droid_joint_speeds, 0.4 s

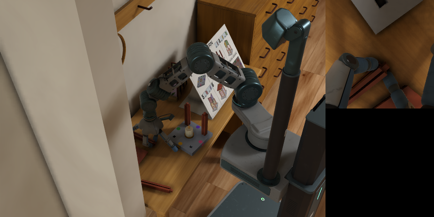R joints 25 -74 42 97 0 42 -51, 486 246 818, 0 0 -100, -18 98 0, 18, tips 0 -17 157, 123 0 139, 0 20 157, -123 0 139. Torso joints 586. Base. Camera -423 1075 2224, 51 -51 -70, -74 -67 -6

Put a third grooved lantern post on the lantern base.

[-0.01, 0.02, -0.18, 0.00, 0.00, 0.19, -0.01, 0.90, 0.000, 0.000, 0.000, -0.006, 0.000, 0.006, 0.000, 0.000, 0.000, 0.003, 0.000, 0.003, 0.000, 0.000, 0.000, 0.000]
